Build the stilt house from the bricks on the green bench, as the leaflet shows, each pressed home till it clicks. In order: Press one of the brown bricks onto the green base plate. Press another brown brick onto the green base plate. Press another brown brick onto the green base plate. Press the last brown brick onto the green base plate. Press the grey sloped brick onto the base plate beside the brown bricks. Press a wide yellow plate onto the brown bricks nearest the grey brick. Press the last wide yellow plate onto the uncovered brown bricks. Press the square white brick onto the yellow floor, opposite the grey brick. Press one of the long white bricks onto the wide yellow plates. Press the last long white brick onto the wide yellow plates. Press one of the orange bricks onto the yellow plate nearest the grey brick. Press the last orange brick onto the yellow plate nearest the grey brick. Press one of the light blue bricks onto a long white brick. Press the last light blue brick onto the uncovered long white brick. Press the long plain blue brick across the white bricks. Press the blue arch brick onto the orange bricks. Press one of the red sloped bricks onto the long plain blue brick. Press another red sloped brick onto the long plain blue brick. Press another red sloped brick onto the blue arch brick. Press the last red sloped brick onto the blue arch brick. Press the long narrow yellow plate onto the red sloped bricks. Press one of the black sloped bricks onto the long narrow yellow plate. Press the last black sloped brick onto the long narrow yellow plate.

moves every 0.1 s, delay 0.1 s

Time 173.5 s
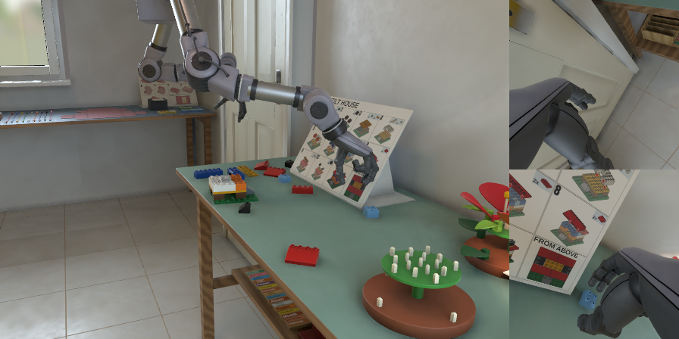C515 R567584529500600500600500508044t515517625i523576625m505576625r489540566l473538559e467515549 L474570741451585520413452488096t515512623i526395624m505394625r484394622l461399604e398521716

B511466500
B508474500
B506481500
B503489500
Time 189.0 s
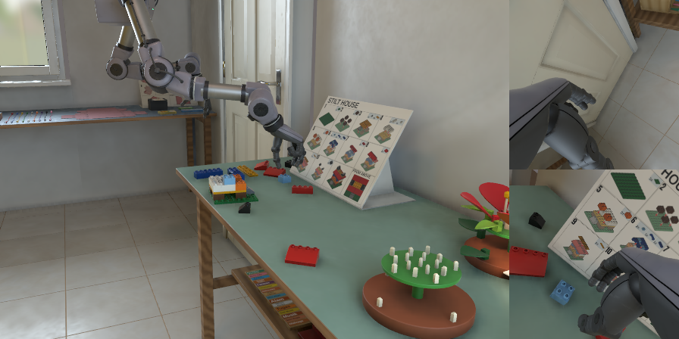C515 R526590597500600500589500546044t515517624i523577626m505577625r489540566l473537559e429521599 L431570775451585521413452488096t515512623i526395624m505394625r484394622l461399604e355521750

R498509512
R497513519
R498515521
R498517517
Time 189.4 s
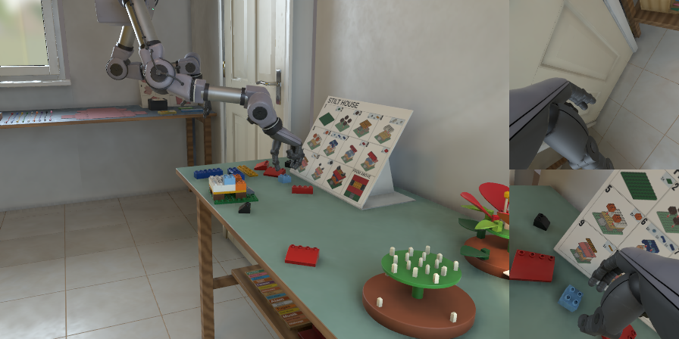C515 R525595604500600500589500546044t515517624i523577626m505577625r489540566l473537559e429523605 L431570775451585521413452488096t515512623i526395624m505394625r484394622l461399604e355521750

R499518510500500499500
R500518503
R500516501
R500509500
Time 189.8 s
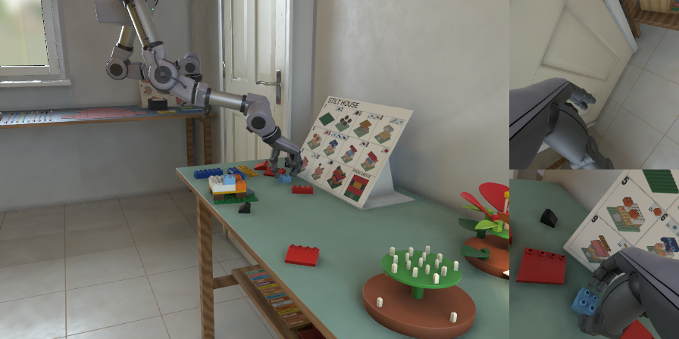C515 R525602607500600500589500546044t515517624i523577626m505577625r489540566l473537559e431523608 L431570775451585521413452488096t515512623i526395624m505394625r484394622l461399604e355521750

R500503500
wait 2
Rt500502500i500498500m500499500
R501500500t500505500i499494500m500495500
hold
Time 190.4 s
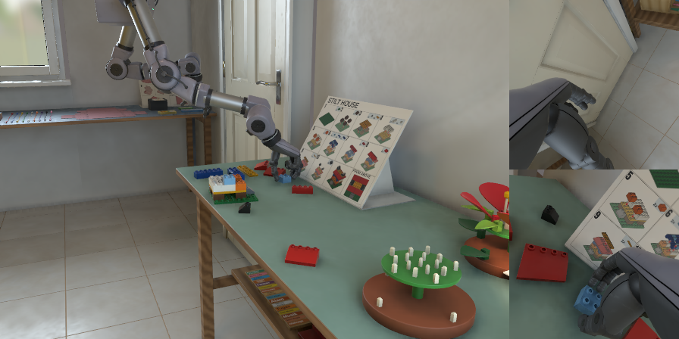C515 R525603607500600500589500546043t515518624i523575626m505576625r489540566l473537559e432523608 L431570775451585521413452488096t515512623i526395624m505394625r484394622l461399604e355521750

Rt500504500i499494499m500495500
Rt500503500i499494499m500495500
Rt500503500i500495500m500495500
R500499501t500503500m500495500
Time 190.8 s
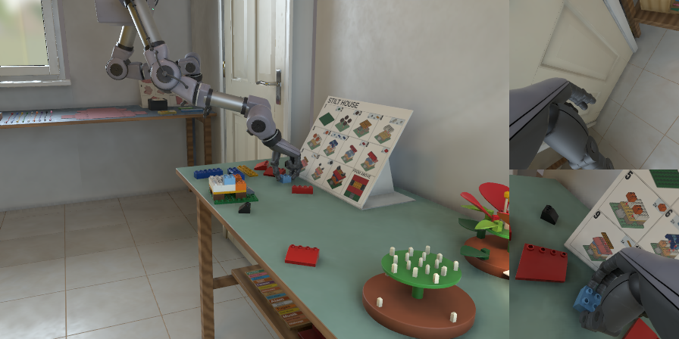C515 R525603607500600500589500546031t515523624i522568625m505569625r489540566l473537559e432522608 L431570775451585521413452488096t515512623i526395624m505394625r484394622l461399604e355521750

R500498500t500499500i500502500m500495500
R500493500t501506499i500497499m500498499
R500487499t502522494i499489497m500492496r500501498l500501498
R497484498500501500500t504535487i499482494m500486493r500500497l500500497
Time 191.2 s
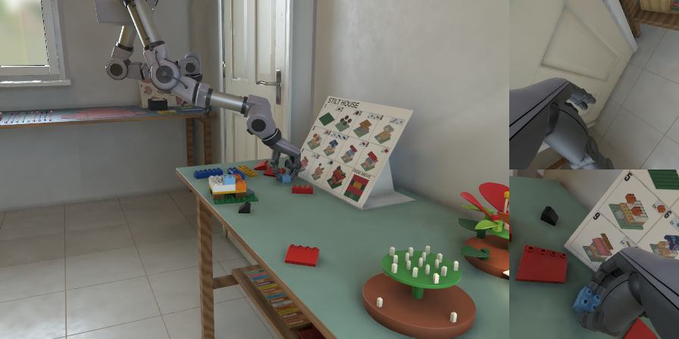C515 R525601607501600500589500546028t515523624i522567625m505566625r489540565l473537559e430523608 L431570775451585521413452488096t515512623i526395624m505394625r484394622l461399604e355521750

R493484496t504538485i498481494m500483493r500500497
R485485490500502500500i498480493m500482492r500500497l500500498
R476486483500503500500r500500497l500500498
R467486478501505500500r500500497l500500498
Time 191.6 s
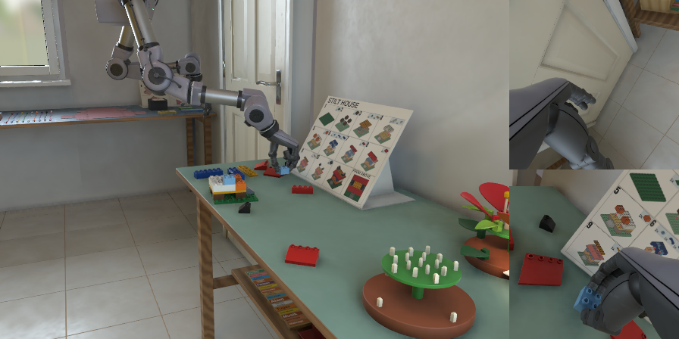C515 R521594604501600500590500544025t514526624i522566625m505566625r489540561l473538556e421524602 L431570775451585521413452488096t515512623i526395624m505394625r484394622l461399604e355521750

R462485474501506500500r500501497l500500498
R461487472501507500500
R459487472500508500500r500501498l500501498
R459487472500508500500
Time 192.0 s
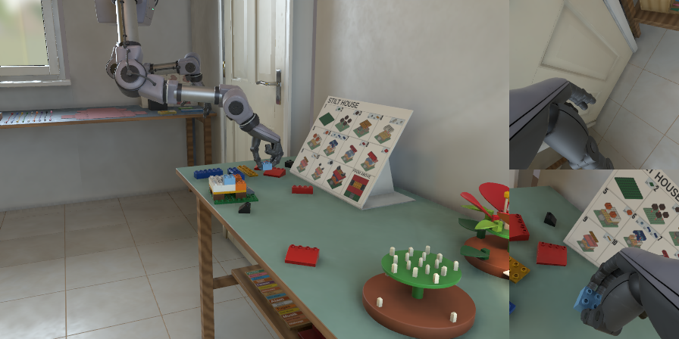C515 R505588593501600500593499535025t514526624i522566625m505566625r488541558l473538554e401521588 L431570775451585520413452488096t515512623i526395624m505394625r484394622l461399604e355521750

R459488472501508501500r500501498l500501498
R462489473501506500500
R464490475500505500500
R470493480500504500500r500501499l500501499
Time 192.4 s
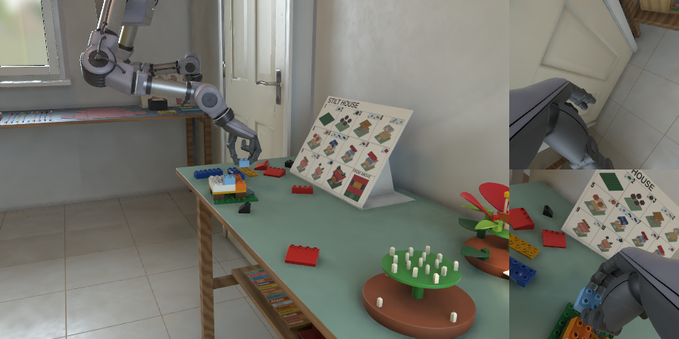C515 R487582582501600501597499526025t514526624i522566625m505566625r488542556l473539552e385508571 L431570775451585520413452488096t515512623i526395624m505394625r484394622l461399604e355521750

R477497484501503500500
R486502490
R492506495500501500500
R497506499
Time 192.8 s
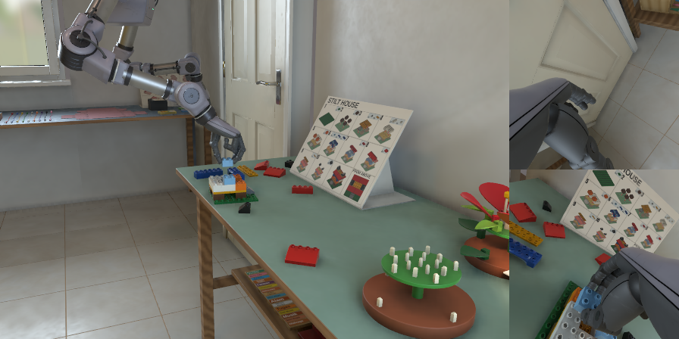C515 R478582577501600501598499522025t514526624i522566625m505566625r488543555l472540551e380501566 L431570775451585520413452488096t515512623i526395624m505394625r484394622l461399604e355521750

hold
hold
hold
R500506499502501501500
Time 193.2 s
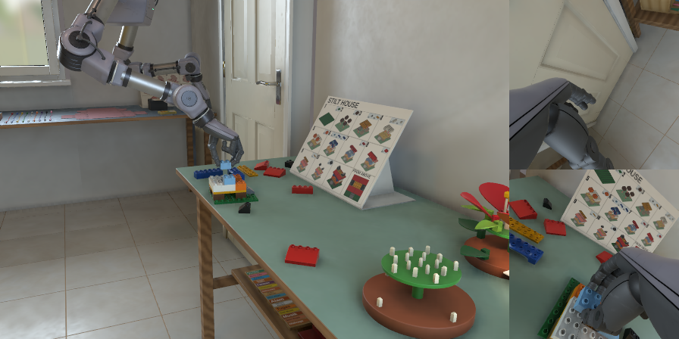C515 R478583577501600501598499522025t514526624i522566625m505566625r488543555l472540551e380502566 L431570775451585521413452488096t515512623i526395624m505394625r484394622l461399604e355521750

R500512499504501502500
R500513499
R500510500
R500507500
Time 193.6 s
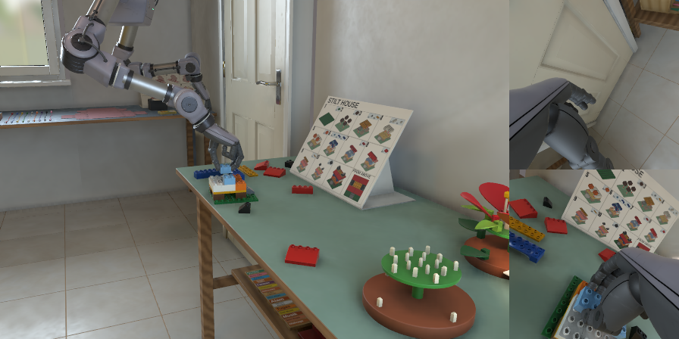C515 R478587576500600505598499521025t514526624i522566625m505566625r488543555l472540551e381504568 L431570775451585521413452488096t515512623i526395624m505394625r484394622l461399604e355521750

R500504500t506537485m500483493
R501503499
R501503499
R500505500
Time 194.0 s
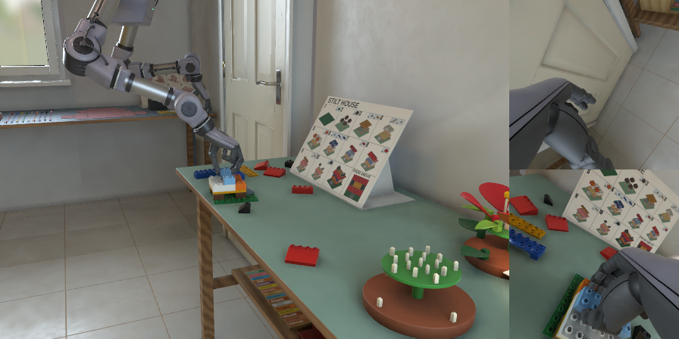C515 R478589576500600505598499521025t514526624i522566625m505566625r488543555l472540551e382506570 L431570775451585521413452488096t515512623i526395624m505394625r484394622l461399604e355521750

R499506501
R499508501
R498510501
hold
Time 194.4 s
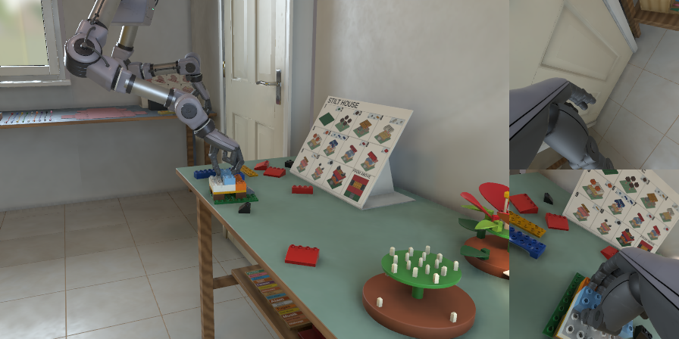C515 R478590576500600504598499521025t514525624i522565625m505565624r488543555l472540551e382507571 L431570775451585521413452488096t515512623i526395624m505394625r484394622l461399604e355521750

hold
hold
R499504500t502520494i499490497m500491497
R500500500t500501500i500499500m500499500
R500500500t500499500i500501500m500501500
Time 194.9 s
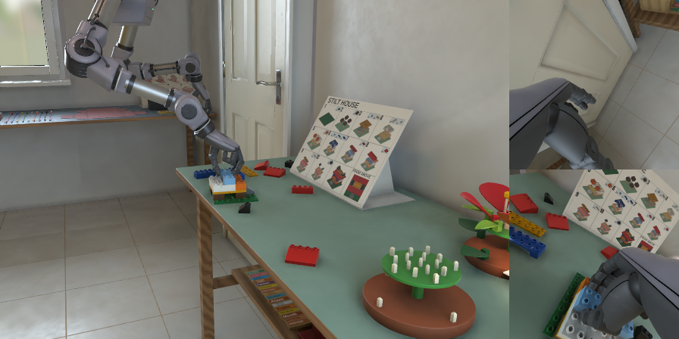C515 R478590576500600504598499521026t514524624i522565625m505566625r488543555l472540551e382506570 L431570775451585521413452488096t515512623i526395624m505394625r484394622l461399604e355521750

hold
Rt500501500i500501500m500501500
Rt500500499i500501500m500501500
Rt500496500i500505500m500505500r500500501
Rt501494500i501508500m500508500r500498505l500499504
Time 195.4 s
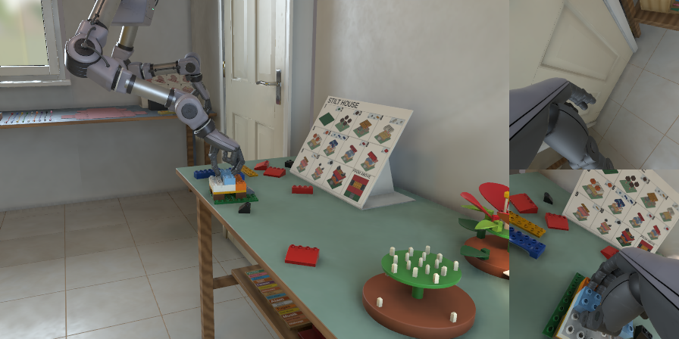C515 R478590576500600504598499521031t514522624i522568625m505568625r488543555l472540551e382506570 L431570775451585521413452488096t515512623i526395624m505394625r484394622l461399604e355521750

Rt501495500m500506500r500499505l501498505
R500495500t500499500i500503500r500499505l501498506
R500488500t500501500r500499505l500499505
R499485501t500498500i500503500m500504500r500499505
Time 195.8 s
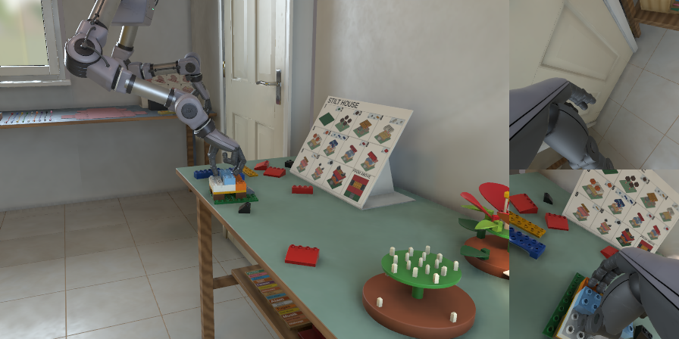C515 R478589577500600505598499521042t515517624i523575625m505575625r488542561l473537557e382505569 L431570775451585521413452488096t515512623i526395624m505394625r484394622l461399604e355521750

R497487505t500494500i501507500m500507500r500499504l500500502
R493493513500498500500t500490500i501510500m500510500
R489498523499496500500t500489500i501511500m500511500
R484502532499494500500t500489500i501511500m500511500
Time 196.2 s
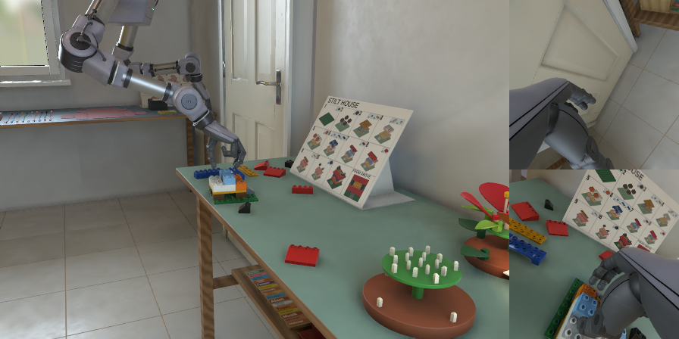C515 R476584580500600504597499523058t515511624i524583625m505583625r489540566l473537559e378504569 L431570775451585521413452488096t515512623i526395624m505394625r484394622l461399604e355521750

R481505539499493500500t500489500i501511500m500511500
R479508542499491500500t500489500i501510500m500511500
R479509543499490500500t500489500i501510500m500511500
R480508541499491500500t500490499m500510500
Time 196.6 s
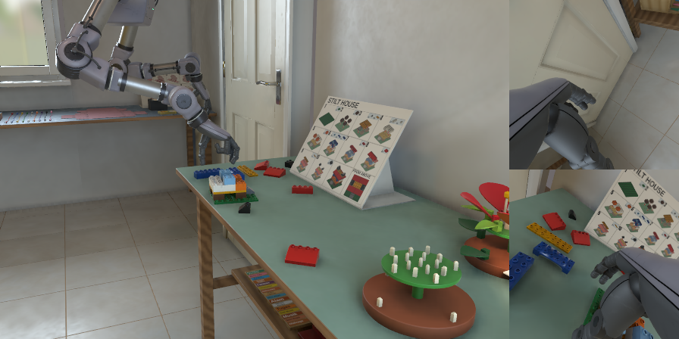C515 R469587597500600502594500534087t515496624i525598625m505598625r489540566l473537559e370511583 L431570775451585521413452488096t515512623i526395624m505394625r484394622l461399604e355521750

R483507537499493500500i500505500
R486506529499495500500i500504499
R490505522500497500500
R494503513500498500500
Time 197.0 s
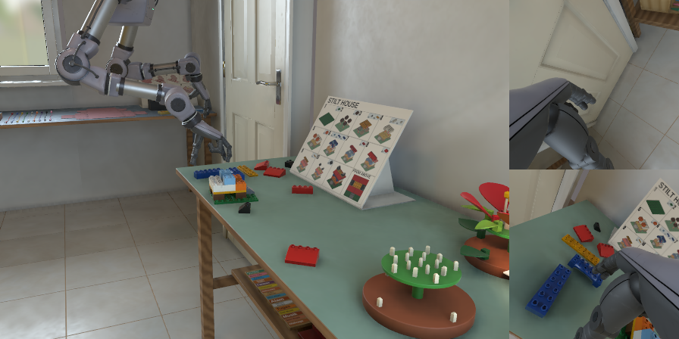C515 R462590611500600500591500542096t515488623i526605625m505606625r489540566l473537559e364516598 L431570775451585521413452488096t515512623i526395624m505394625r484394622l461399604e355521750

R497501505
hold
hold
hold
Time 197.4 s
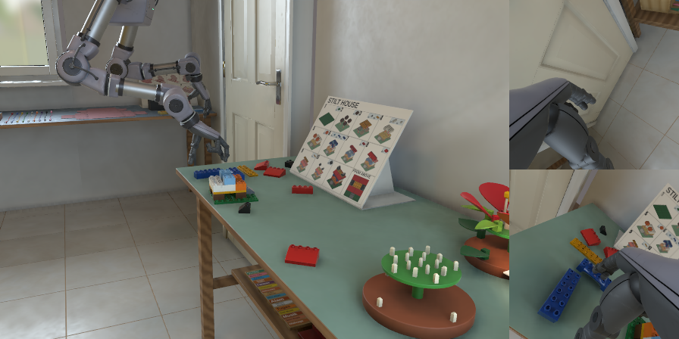C515 R461590614500600500590500543096t515488623i526605624m505606625r489540566l473537559e364516600 L431570775451585521413452488096t515512623i526395624m505394625r484394622l461399604e355521750

R500504507
R499508513
R499512520
R498515521
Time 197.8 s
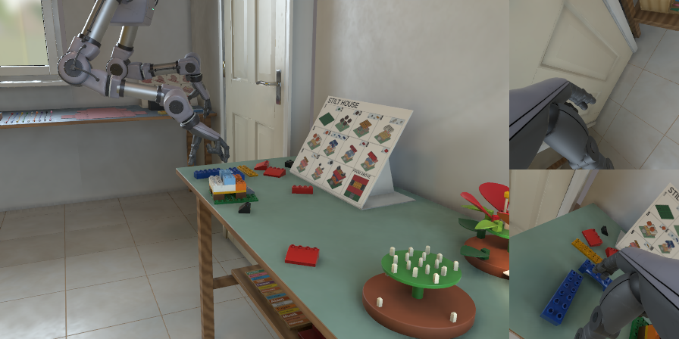C515 R461592617500600500590500543096t515488623i526605624m505606625r489540566l473537559e364518607 L431570775451585521413452488096t515512623i526395624m505394625r484394622l461399604e355521750

R499517517
R500517510
R500517503
R499516500
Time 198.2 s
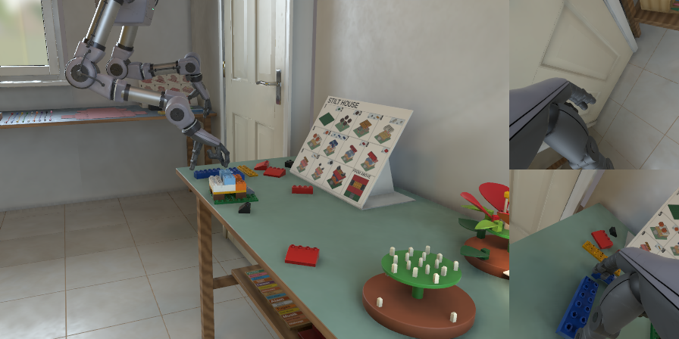C515 R461599623500600500590500543096t515488623i526605624m505606625r489540566l473537559e366521615 L431570775451585521413452488096t515512623i526395624m505394625r484394622l461399604e355521750

R500510500
hold
R500500500
hold
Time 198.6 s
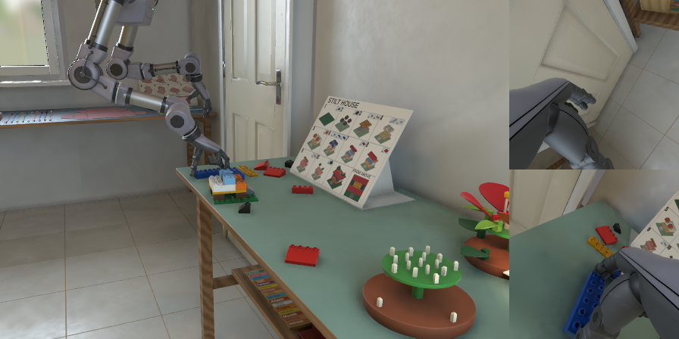C515 R461603623500600500590500543096t515488623i526605624m505606625r489540566l473537559e367521615 L431570775451585521413452488096t515512623i526395624m505394625r484394622l461399604e355521750

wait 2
Rt500503501i500497501m500496500
R501500500t500504501i500495501m500494500
Ri499495501
Ri500502499m500494500
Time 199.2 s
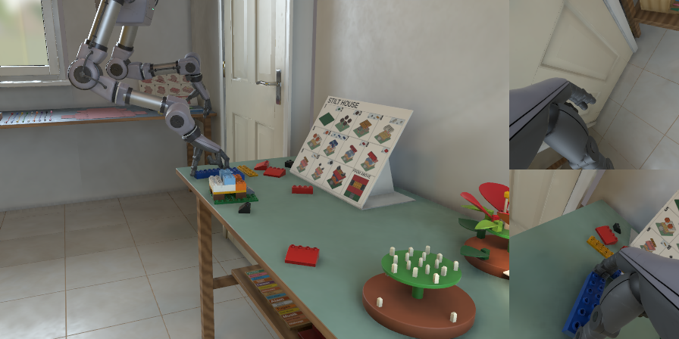C515 R461603623500600500590500543096t515490624i525601626m505601625r489540566l473537559e367521615 L431570775451585521413452488096t515512623i526395624m505394625r484394622l461399604e355521750

Rm500495500
Rm500494500
R500500500t501512503i500499501m500496501
R500498500t501528504i499491502m500489500r500500497l500500498
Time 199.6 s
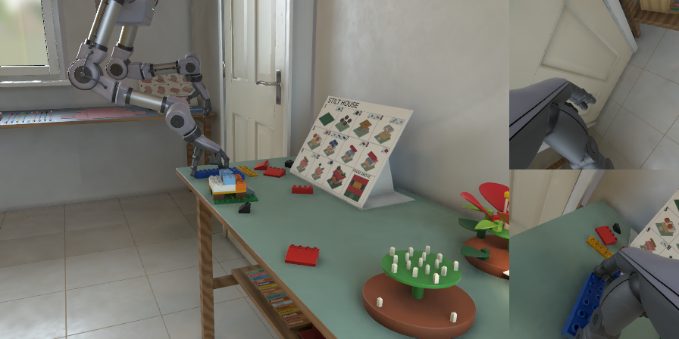C515 R461603623500600500590500543095t515490624i525601626m505598625r489540566l473537559e367521615 L431570775451585521413452488096t515512623i526395624m505394625r484394622l461399604e355521750

R500492500t502544502i499482503m500481499
R500486500t501545500i499479503m500476498r500500497l500500497
R501484496500498500500i499479503r500500497
R502483491500495500500i499480503l500500498
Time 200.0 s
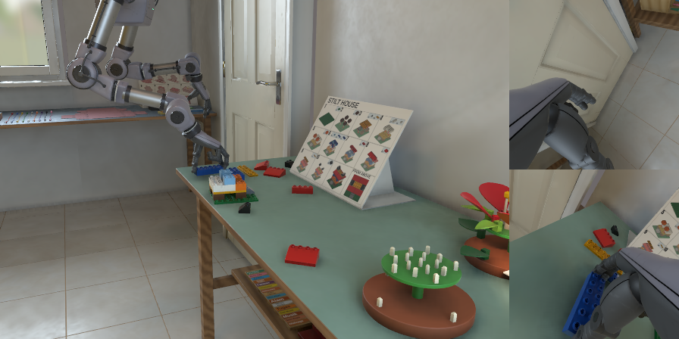C515 R461598623500600500590500544091t513494625i525600626m505599625r489540562l473537556e365520613 L431570775451585521413452488096t515512623i526395624m505394625r484394622l461399604e355521750

R504485483500491500500t503543500r500500497l500500498
R505488477501488500500t504543500r500501497l500500498
R505490473501485500500
R506490472500482500500r500501497l500501498
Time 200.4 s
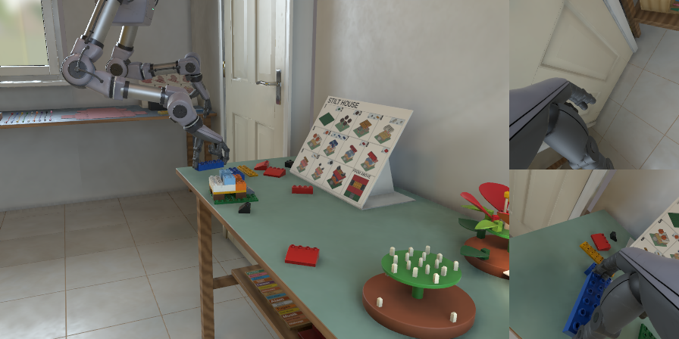C515 R462593614500600500581500559091t514494625i525600626m505599625r488541558l473537554e368517595 L431570775451585520413452488096t515512623i526395624m505394625r484394622l461399604e355521750

R506491473500481500500
R505493475501481500500
R505494476501482500500i498479503r500501499l500501499
R505494477500482500500
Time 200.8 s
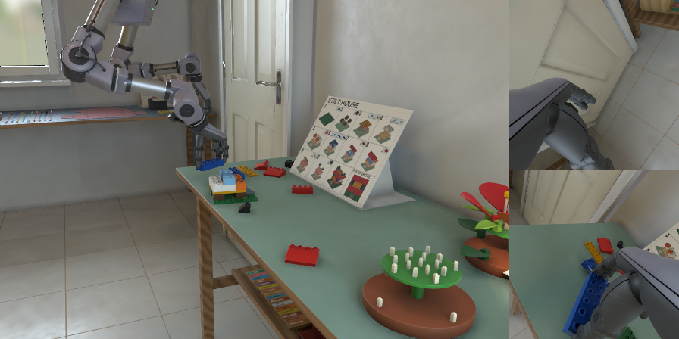C515 R464589603500600500562500579091t514494625i525600626m505599625r488542556l473539552e378509575 L431570775451585520413452488096t515512623i526395624m505394625r484394622l461399604e355521750

R505493478500481501500
R505494478500481501500r500501500l500501499
R505494477501481500500
R505494477501482500500
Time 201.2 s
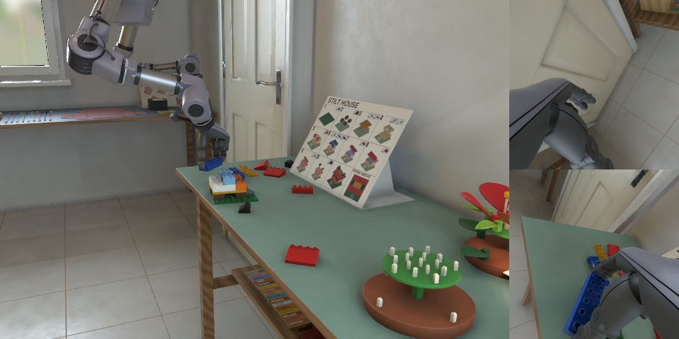C515 R466587593500600500537500593091t514494625i525600626m505599625r488543556l472540551e388503565 L431570775451585521413452488096t515512623i526395624m505394625r484394622l461399604e355521750

R505493477500482500500
R506493477500481500500
R505494476500481501500
R505494474500481501500t504542500
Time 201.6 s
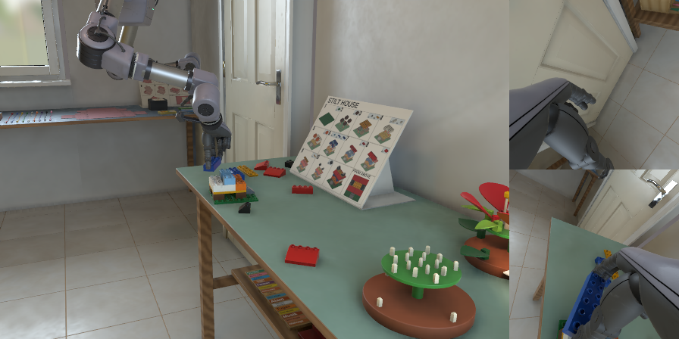C515 R468584583500600501510499599091t514494625i525600626m505599625r488543556l472540551e397500561 L431570775451585521413452488096t515512623i526395624m505394625r484394622l461399604e355521750

R506493473500482500500
R506494473500484500500
R506495474500486501500
R505497477500488501500
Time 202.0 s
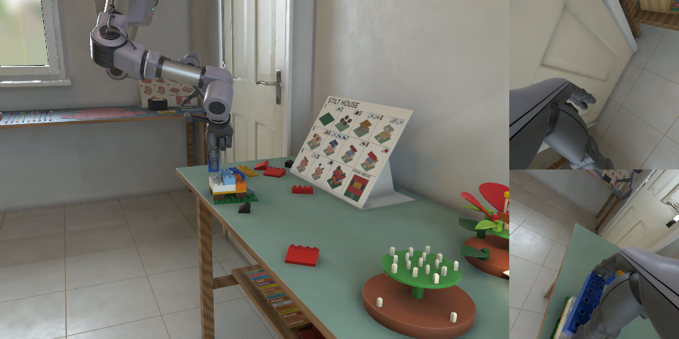C515 R470581572499600501486499599091t515494625i525600626m505599625r488543556l472540551e406500561 L431570775451585521413452488096t515512623i526395624m505394625r484394622l461399604e355521750

R503502484499493500500
R502507490499496500500
R500506496
hold
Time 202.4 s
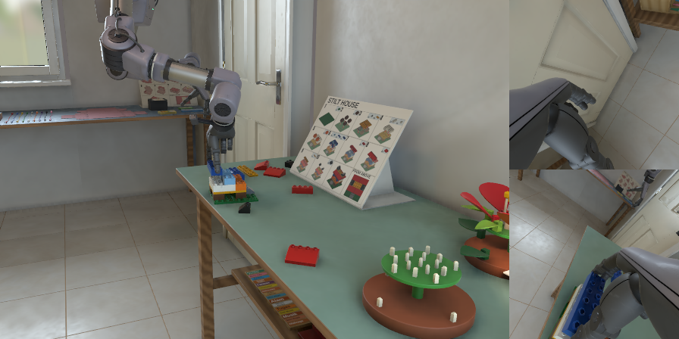C515 R471583567499600501478499598091t515494625i525600626m505599625r488543556l472540551e410502563 L431570775451585521413452488096t515512623i526395624m505394625r484394622l461399604e355521750

hold
R500500500
R501501501
R501506501
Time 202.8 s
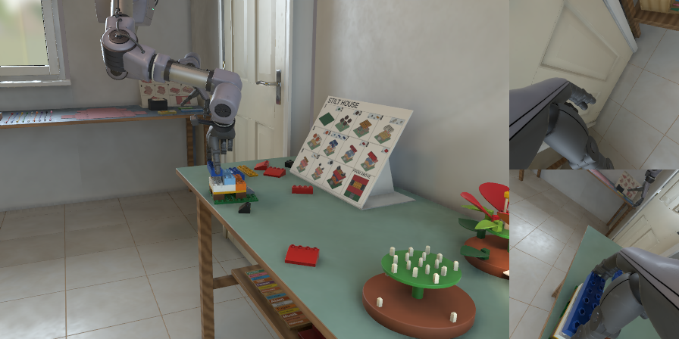C515 R471583567499600500479499598091t515494625i525600626m505599625r488543556l472540551e410502563 L431570775451585521413452488096t515512623i526395624m505394625r484394622l461399604e355521750

R500510501
R500511501500501499500
R500510500
R501507500
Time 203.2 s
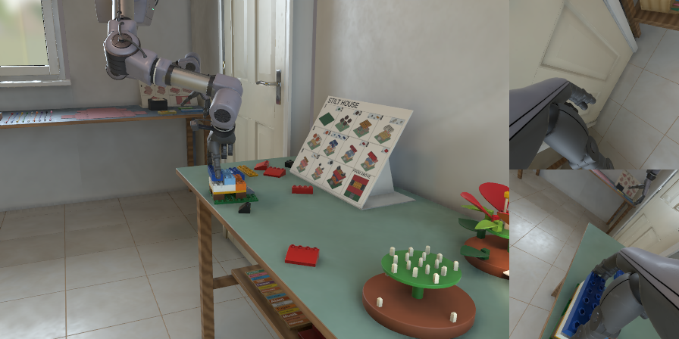C515 R471587567500600501479499598091t515494625i525600626m505599625r488543556l472540551e411505566 L431570775451585521413452488096t515512623i526395624m505394625r484394622l461399604e355521750

R503504502
R503502501
R501502500
R500502500
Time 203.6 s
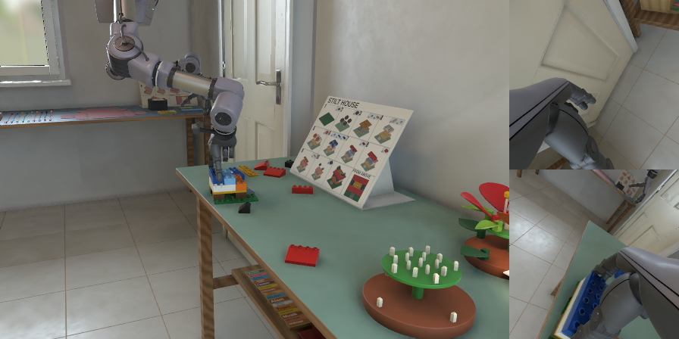C515 R472589567500600500479499598091t515494625i525600626m505599625r488543556l472540551e413506567 L431570775451585521413452488096t515512623i526395624m505394625r484394622l461399604e355521750

R500503502
R500504501
R500505501
hold
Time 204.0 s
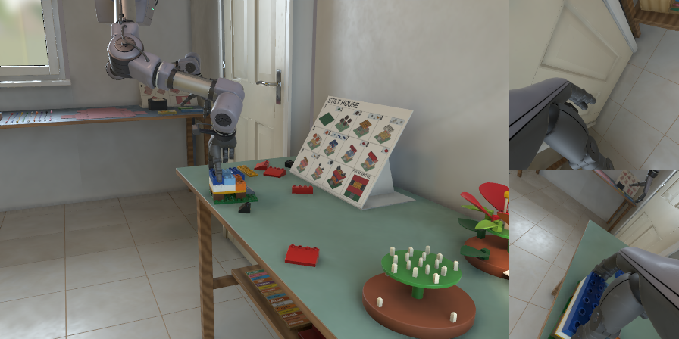C515 R472589567500600500479500598091t515494625i525600626m505599625r488543556l472540551e413506568 L431570775451585521413452488096t515512623i526395624m505394625r484394622l461399604e355521750

R499504501500500500500
Rt502541500i498478503m500476498
hold
Rt501531502i499484503m500482500
R500502500t500511502i500495501m500494500
R500500500t501500500i500501500m500501500
Rt500499500
